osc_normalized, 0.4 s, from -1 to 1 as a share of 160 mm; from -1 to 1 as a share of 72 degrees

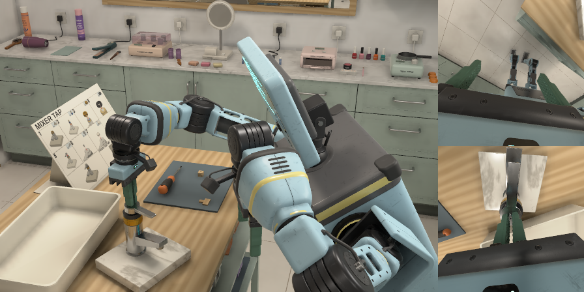R 571 -154 1062, 0 0 -100, 53 85 0, 7. L 324 208 1182, 0 0 -100, 0 -100 0, 110. Base. Camera 516 1082 1825, -13 -89 -45, -99 16 -1

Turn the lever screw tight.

[0.000, -0.002, -0.001, 0.000, 0.000, -0.645, 1.00, 0.000, 0.000, 0.000, 0.000, 0.000, 0.000, -1.00, 0.000, 0.000, 0.000]
